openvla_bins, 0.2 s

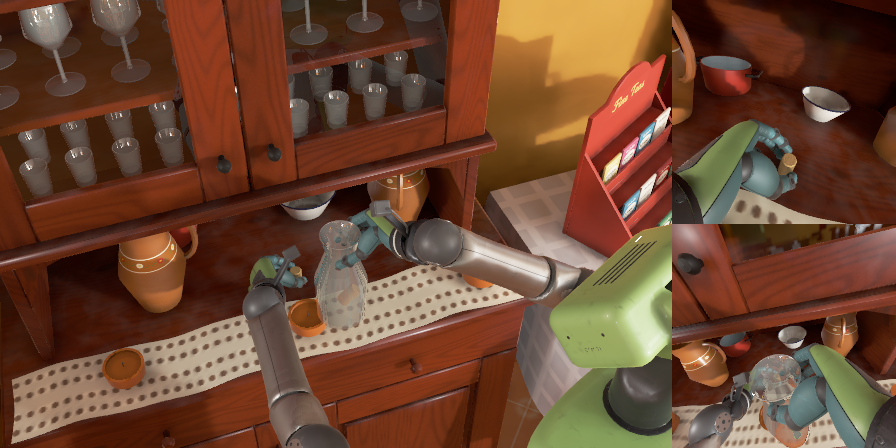R 11 45 1409, -70 50 51, 3 -70 72, 46, tips 15 15 125, 21 74 126, 3 78 126, -13 75 121, -27 69 110. L -84 102 1630, 55 10 83, 69 49 -53, 27, tips 15 -26 125, 24 -67 126, 6 -69 125, -10 -40 66, -21 -39 60. Camera 1249, -4 -71 -71

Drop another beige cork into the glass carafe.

128 128 128 128 128 128 83 128 128 128 128 128 128 128 128 128 128 128 128 128 128 128 128 128 128 128 128 128 10 128 127 128 128 129 128 128 129 128 128 128 128 128 128 128
